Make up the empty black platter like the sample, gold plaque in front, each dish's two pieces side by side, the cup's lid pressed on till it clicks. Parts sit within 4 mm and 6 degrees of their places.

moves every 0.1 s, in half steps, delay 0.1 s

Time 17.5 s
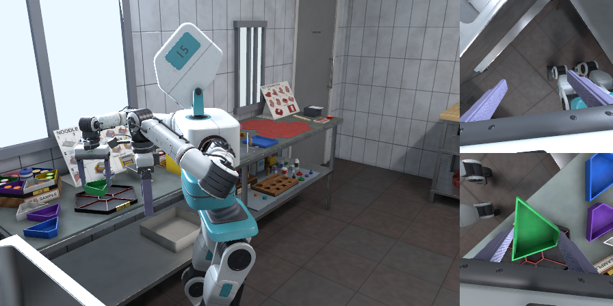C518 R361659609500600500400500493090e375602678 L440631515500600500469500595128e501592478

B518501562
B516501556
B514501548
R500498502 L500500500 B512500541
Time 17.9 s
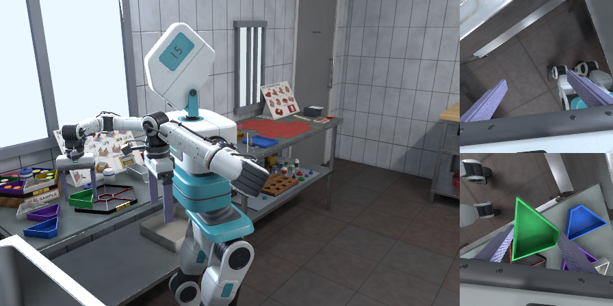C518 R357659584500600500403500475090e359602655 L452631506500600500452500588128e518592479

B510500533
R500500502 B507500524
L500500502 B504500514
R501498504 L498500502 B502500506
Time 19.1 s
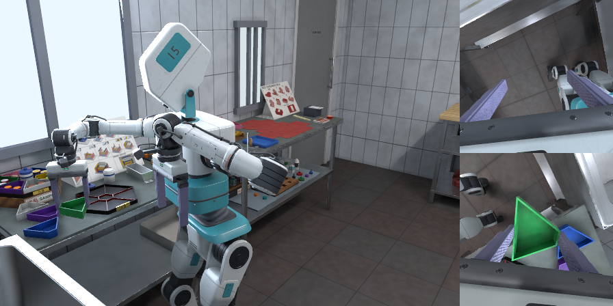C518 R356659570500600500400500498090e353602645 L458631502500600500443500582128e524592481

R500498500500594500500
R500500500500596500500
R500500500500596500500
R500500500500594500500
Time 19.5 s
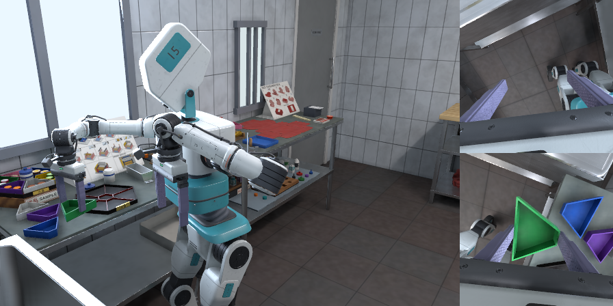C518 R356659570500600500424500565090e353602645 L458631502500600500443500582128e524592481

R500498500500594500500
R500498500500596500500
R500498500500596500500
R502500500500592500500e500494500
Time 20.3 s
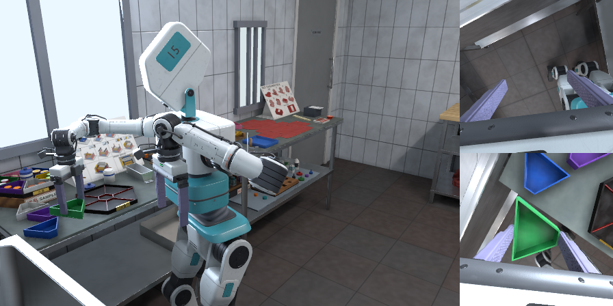C518 R356659572500600500533500594090e353601647 L458631501500600500443500582128e525592481

R485504568500526500500
R482508588500530500500
R482510598500534500500
R482510598500536498500
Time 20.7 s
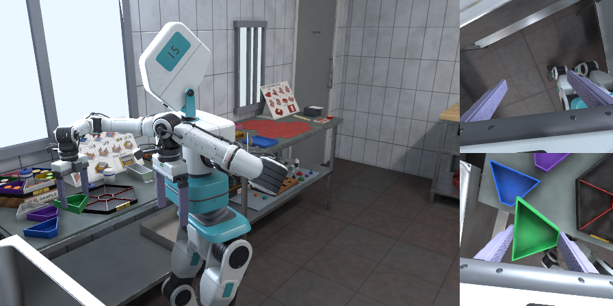C518 R352661590500600500553500585090e354603665 L458631502500600500443500582128e525592481

R480510598502536498500
R480510598502536500500
R482508598502534500500
R482508600500534500500
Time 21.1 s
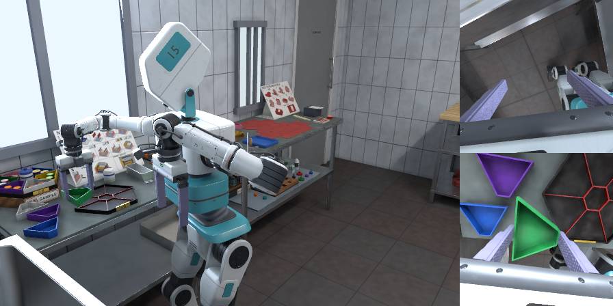C518 R348663611500600500574500567090e360604685 L458631502500600500443500582128e525592481

R480510598500536500500
R480514598502536500500
R481520596502534498500
R482526590500532498500
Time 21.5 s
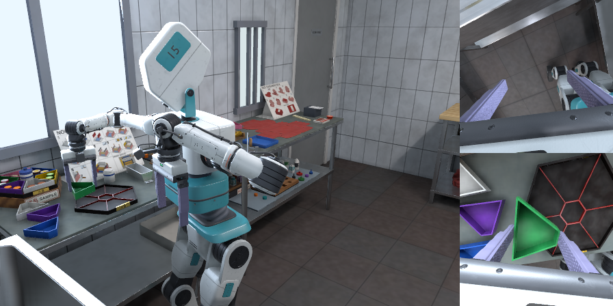C518 R343666633500600500589500545090e371605703 L458631502500600500443500582128e525592481

R487530567500524500500
R494530540502514500500
R497520518502506500500
hold
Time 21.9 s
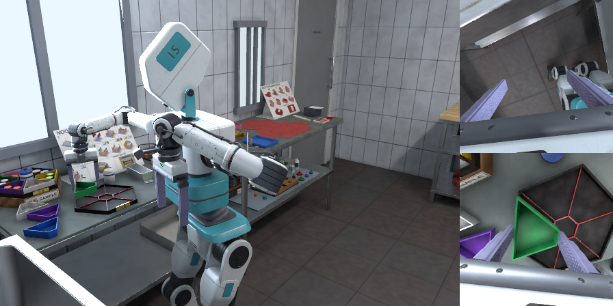C518 R341672643500600500594500533090e377605709 L458631502500600500443500582128e525592481

hold
hold
hold
R498520498500502502500
R499540496
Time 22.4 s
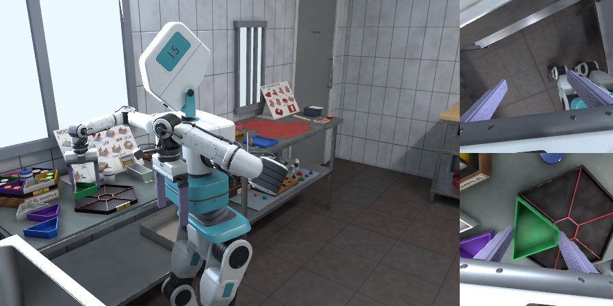C518 R341674643500600500595500532090e377606709 L458631502500600500443500582128e525592481

R498548498
R498544498
R500528500
R500512500500500500508
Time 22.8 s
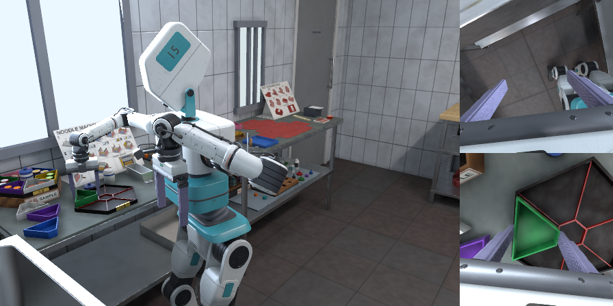C518 R341683643500600500595500532090e376607708 L458631502500600500443500582128e525592481

hold
hold
hold
hold
hold
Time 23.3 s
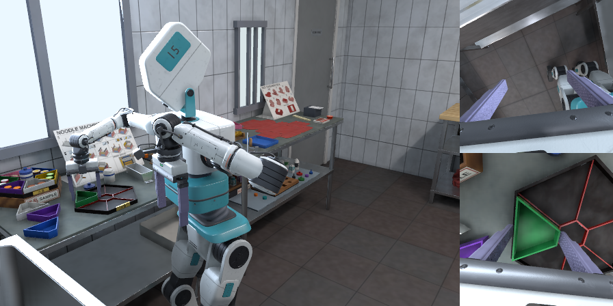C518 R341683643500600500595500532098e376607708 L458631502500600500443500582128e525592481

R500476500
R500454498500498500500
R497446483500484500500
R493450468500472500504
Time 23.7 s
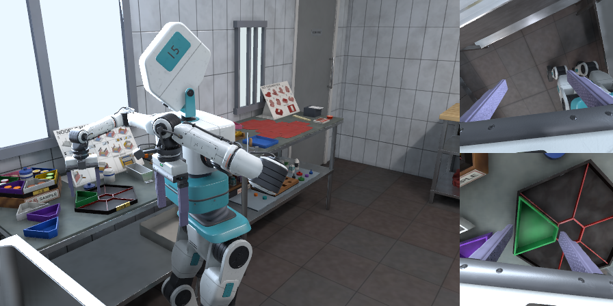C518 R341675641499600500593501537098e376606708 L458631502500600500443500582128e525592481

R490466460500464500500
R490484458500462500500e469496469
R490496458500462500500e469494467
R489498458500462500500
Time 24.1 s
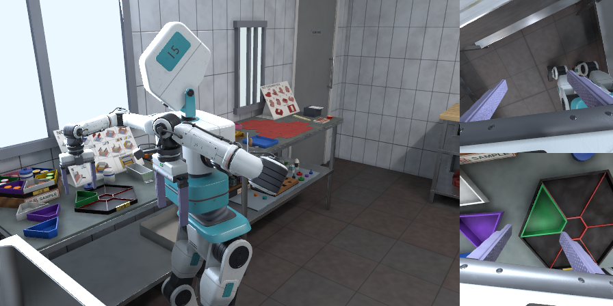C518 R339671632500600500579500561102e370605701 L458631502500600500443500582128e525592481

R489500458500462500500
R489500458500462500500
R490500458500462500500
R490500458500462500500
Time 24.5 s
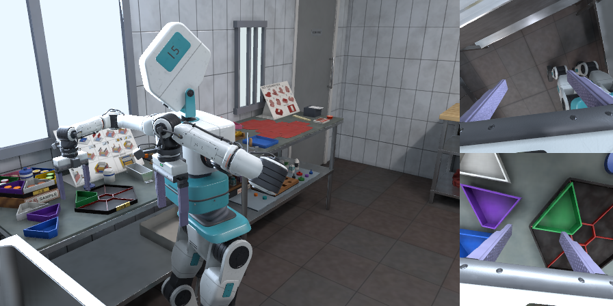C518 R336671623500600500558500581102e364606693 L458631502500600500443500582128e525592481

R490500458498462500500
R490500458498462500500
R490500458500462502500
R489500458500462502500
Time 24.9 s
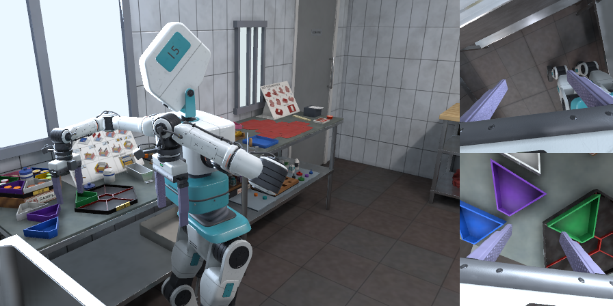C518 R334670614500600500532500595102e360606684 L458631502500600500443500582128e525592481

R489500458500462500500e482494461
R490502458500462500500
R490500458498462500500
R490500458498462500500
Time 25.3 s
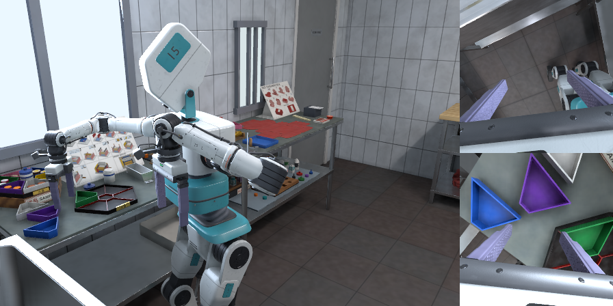C518 R332671604501600500503500600102e356606676 L458631501500600500443500582128e524592481

R489500458500464502500
R489500458500464502500
R490500458500462500500
R490500458500462500500
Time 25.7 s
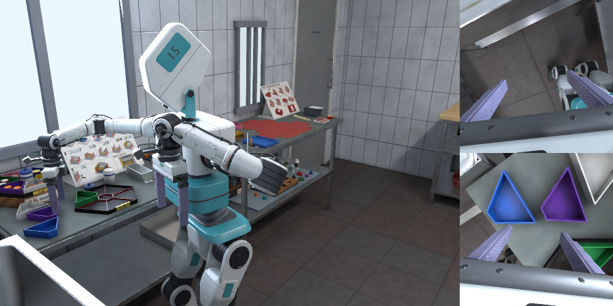C518 R330671595500600500475500597102e354606666 L458631502500600500443500582128e524592481

R489500458500462500500
R489500458498462502500
R490500458498462502500
R490502460500462500500
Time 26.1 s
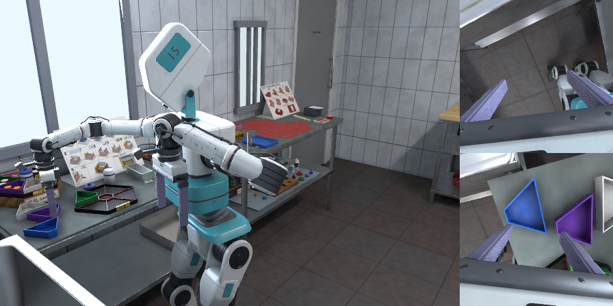C518 R328671586500600500448500585102e353606657 L458631502500600500443500582128e524592481

R488506460500462500500
R490512460500464502500
R493522468500472502500
R495528479500482500500
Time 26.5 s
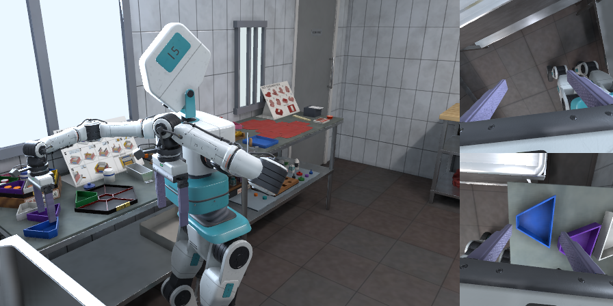C518 R326673578500600500427500569102e353607648 L458631501500600500443500582128e524592481

R498520489500490500500
hold
hold
hold
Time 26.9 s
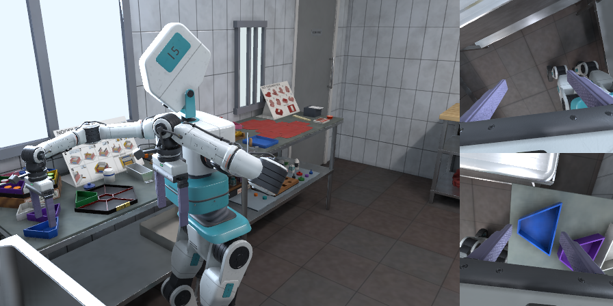C518 R326676576500600500424500565102e353608646 L458631502500600500443500582128e524592481

R498512502
R498526502
R500532502
R500532500
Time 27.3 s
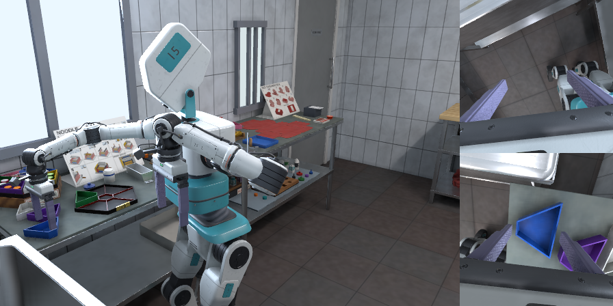C518 R325680576500600500424500565102e353610646 L458631502500600500443500582128e524592481

R500526498
R502520500
R502510500
hold
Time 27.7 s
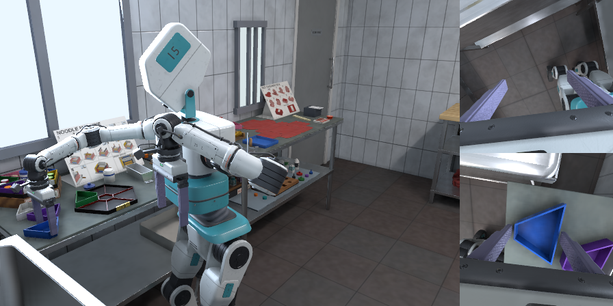C518 R326685576500600500424500565102e353612646 L458631502500600500443500582128e524592481

hold
R498500500498500500497
hold
hold
R502500500500500500497
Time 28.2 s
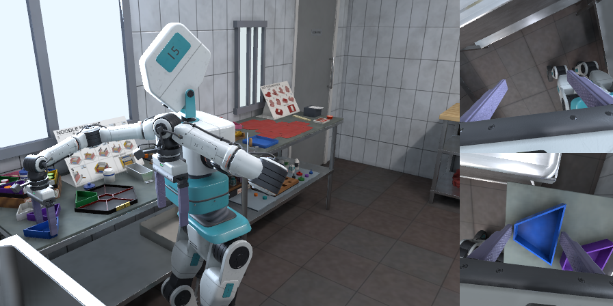C518 R325685576500600499424501565099e353612646 L458631502500600500443500582128e524592481

R502500500500500500497
R500500500500500500497
R500500500500500500497
R500500500500500500497
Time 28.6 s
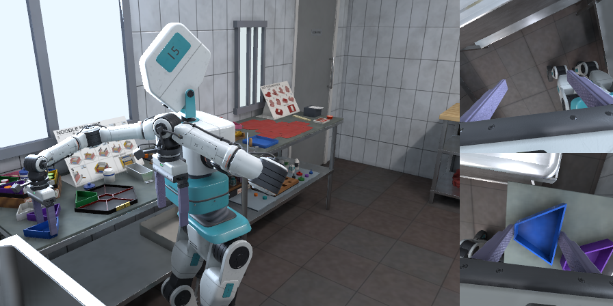C518 R326685576500600499424501565093e353612646 L458631502500600500443500582128e524592481

R500500500500500500497
R500500500500500500497
R500500500500500500497
hold
R500488500
R500466500
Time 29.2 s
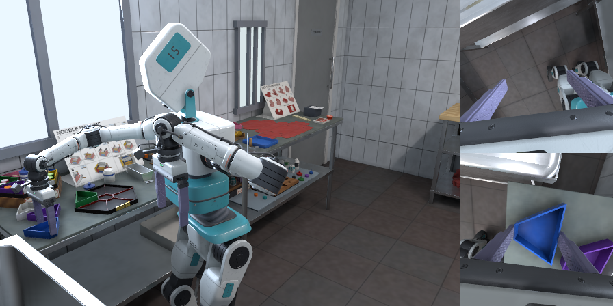C518 R326685576500600499424501565090e353612646 L458631502500600500443500582128e524592481

R498448500
R500444500
R500458500
R500480500
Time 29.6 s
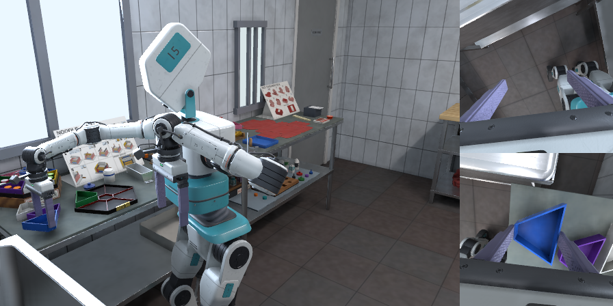C518 R326674576500600499424501565090e353608647 L458631502500600500443500582128e524592481

hold
hold
hold
R506484513500504500500
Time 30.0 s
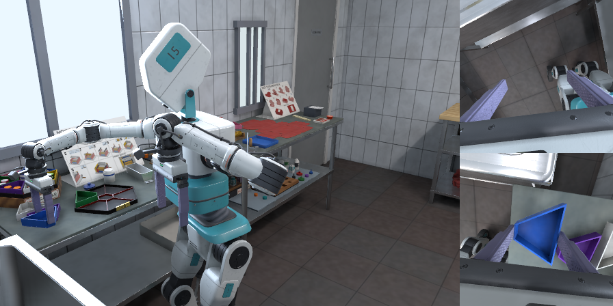C518 R326673576500600499424501565090e353607647 L458631502500600500443500582128e524592481

R512468528500510500500
R523466556500518500500e498482564
R535476583500526500500e506486592
R539484597500532500500e512490601
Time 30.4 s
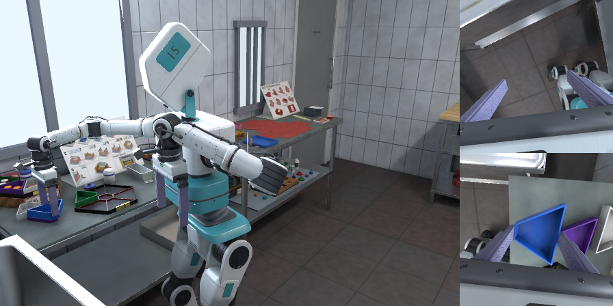C518 R330667588500600499434501575090e353604660 L458631501500600500443500582128e525592481

R543492600502532498500
R543498600502532498500
R543498600502532498500
R543500600500532498500
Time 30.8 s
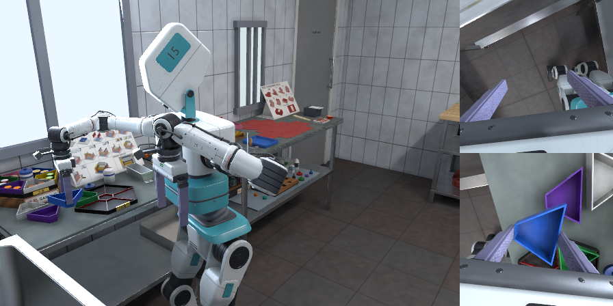C518 R339666610499600500454500589090e359604682 L458631502500600500443500582128e524592481

R543500600500532498500
R543500600502534498500
R543500600502534498500
R543500600502532498500
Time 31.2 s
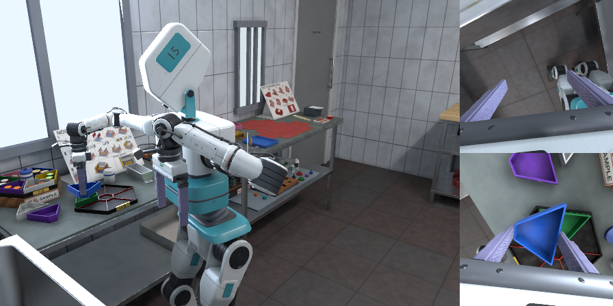C518 R348666631499600500477500597090e371605703 L458631502500600500443500582128e524592481

R543500600502532498500
R543502598500532500500
R543504598500532500500
R541510598502530498500
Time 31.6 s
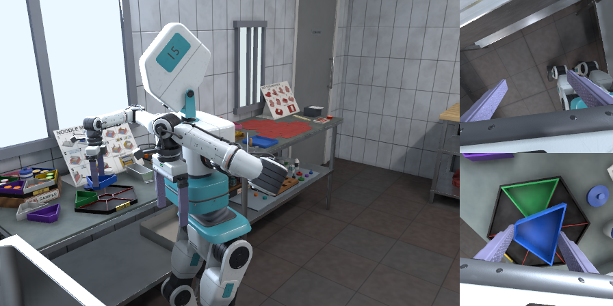C518 R357666653499600499502501600090e392605720 L458631502500600500443500582128e524592481

R538516591502528498500e600504544
R530524568502522498500e578506531
R518528541500514498500
R507518519
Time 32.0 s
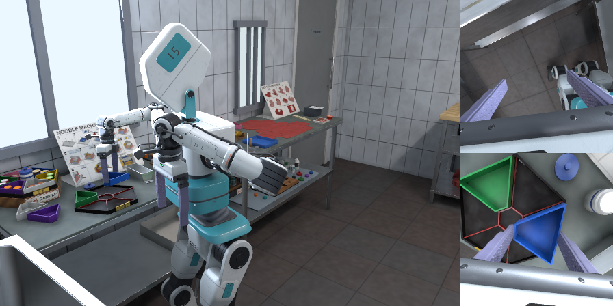C518 R364671668500600500518500598090e410605728 L458631502500600500443500582128e524592481

R501506506502502500500
hold
hold
R500518498
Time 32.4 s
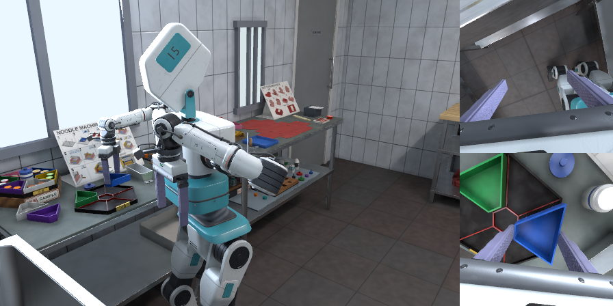C518 R364672669500600500519500598090e411605728 L458631502500600500443500582128e524592481

R500540498
R500548498
R500544498
R502528500
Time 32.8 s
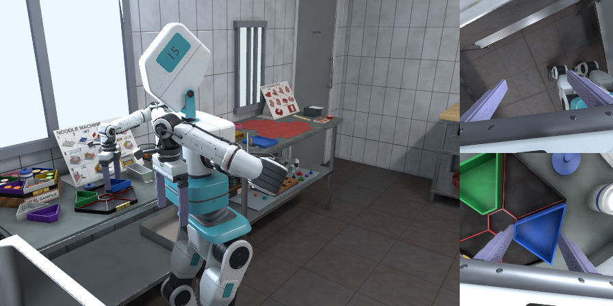C518 R364682669500600501519499598090e409604727 L458631502500600500443500582128e524592481

R500512500498500500508
R500504500
hold
hold
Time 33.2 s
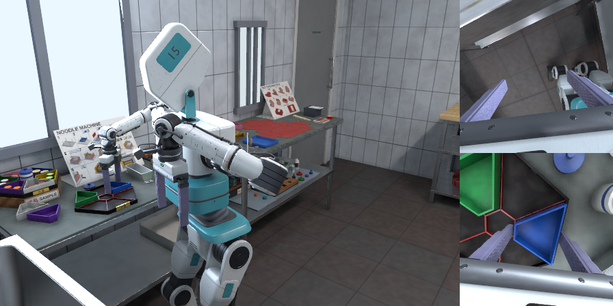C518 R364684669500600500519500598098e410603727 L458631502500600500443500582128e524592481

hold
hold
R500478500
R497456495500498500500e500508500
R478448474500488500500e467512491
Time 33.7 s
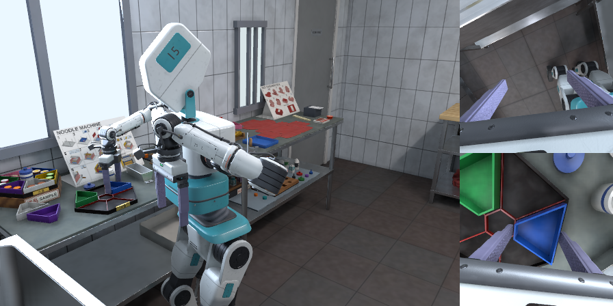C518 R364680669500600500519500598098e410604728 L458631502500600500443500582128e524592481

R458450449500478500504
R444466432502470500500
R437482423500466500500
R434492421500464500500
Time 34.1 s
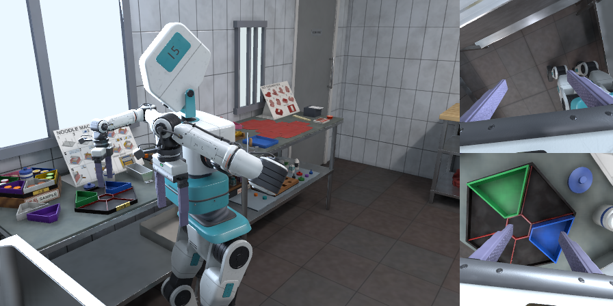C518 R355671657500600500501500600098e391605719 L458631502500600500443500582128e525592481

R434498421500464500500
R434500421500464502500
R435500423500464502500
R435500423500464502500
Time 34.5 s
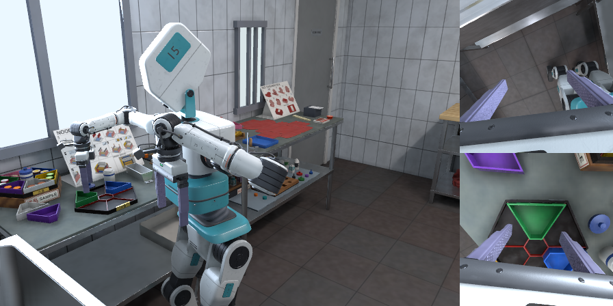C518 R340671639500600501473499596102e372606704 L458631502500600500443500582128e525592481

R434500421498464502500e439496423
R434502421498464502500e446496420
R433502423500464502500e452498419
R433508423500464502500e459500414
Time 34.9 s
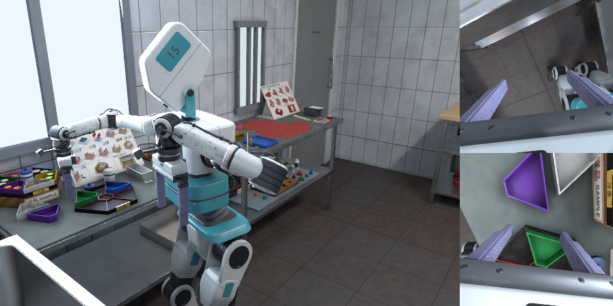C518 R326671622501600500448500585102e360605685 L458631502500600500443500582128e525592481

R437514425498466502500
R452522446500474502500
R469526467499484504500
R486518486499492504500
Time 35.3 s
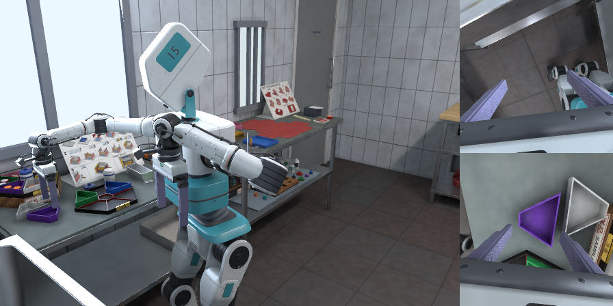C518 R315674608501600501430500572102e355607670 L458631501500600500443500582128e525592481

R496506497
hold
hold
R498512502498500500500
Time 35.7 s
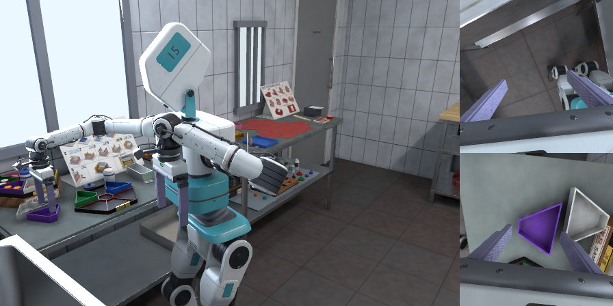C518 R314676607499600501429499570102e355607670 L458631502500600500443500582128e525592481

R498526502
R498534502
R498532500
R500526500
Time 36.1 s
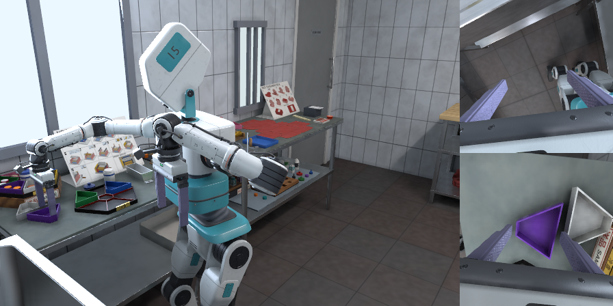C518 R313681607500600500429500570102e355609670 L458631502500600500443500582128e525592481

R500520500
hold
hold
R500500500
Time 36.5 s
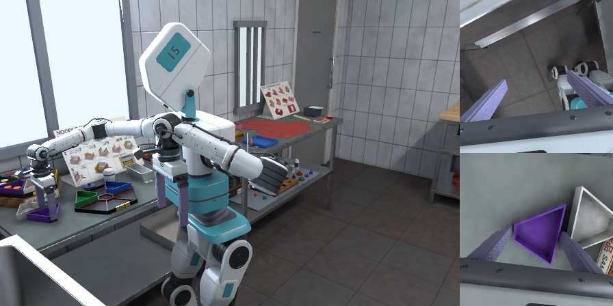C518 R313685607500600500429500570102e355610669 L458631502500600500443500582128e525592481

R500500500500500500497
hold
hold
hold
R500500500500500500497
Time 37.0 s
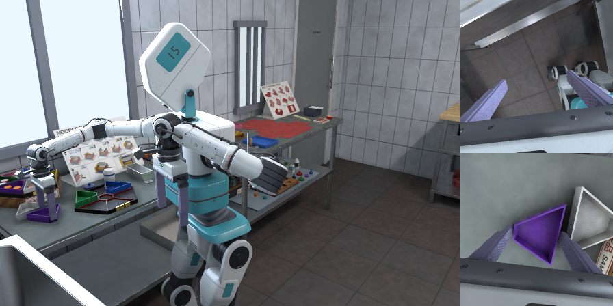C518 R313685607500600500429500570099e355610669 L458631502500600500443500582128e525592481

hold
R500500500500500500497
hold
R500500500500500500497
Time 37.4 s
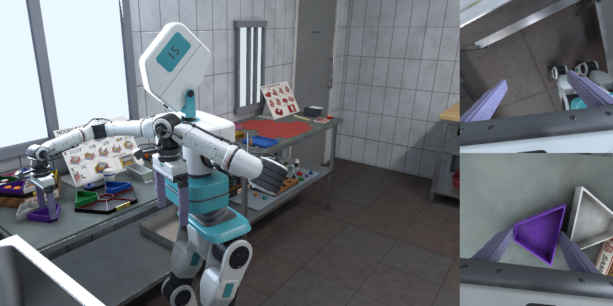C518 R313685607500600500429500570093e355610669 L458631502500600500443500582128e525592481

hold
R500500500500500500497
hold
R500488500
R500466500
R500448500
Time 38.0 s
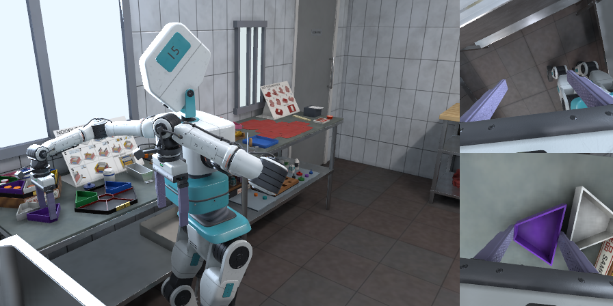C518 R313683607500600500429500570090e355609670 L458631502500600500443500582128e525592481

R500444500
R500458500
R500480500
hold
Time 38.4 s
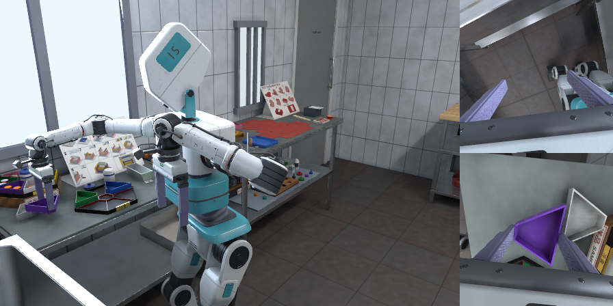C518 R313673607500600500429500570090e355606670 L458631502500600500443500582128e525592481

hold
R504482503500494500500
R509466506500486500500
R517466509500476500500
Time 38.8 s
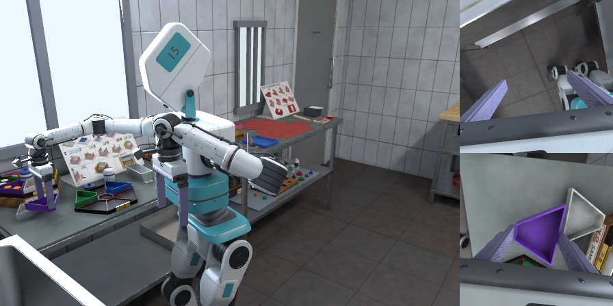C518 R314671607500600500426500568090e355605671 L458631501500600500443500582128e525592481

R524476512500468500500
R526486512500462500500
R526494514500462500500
R528498513500462498500
